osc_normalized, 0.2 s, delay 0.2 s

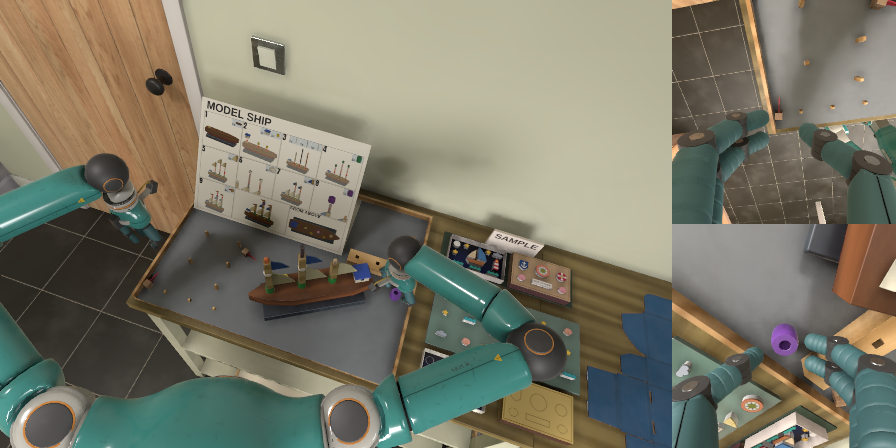R 425 -389 860, 9 -15 -99, 88 48 1, 38, tips 0 -28 146, 12 27 147, -12 27 146. L 487 218 985, 0 0 -100, -51 -86 0, 27, tips 0 22 145, 12 -22 146, -12 -22 147. Base. Camera -24 -144 1839, 55 -8 -83, -2 -100 8

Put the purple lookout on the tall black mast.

[-0.003, 0.000, -0.080, 0.000, 0.000, 0.000, 0.40, 0.000, 0.000, 0.000, 0.000, 0.000, 0.000, 0.000, 0.000, 0.000, 0.000, 0.000, 0.000, 0.000, 0.000, 0.000, 0.57, 0.000, 0.000, 0.000, 0.000, 0.000, 0.000, 0.000, 0.000, 0.000, 0.000, 0.000, 0.000]
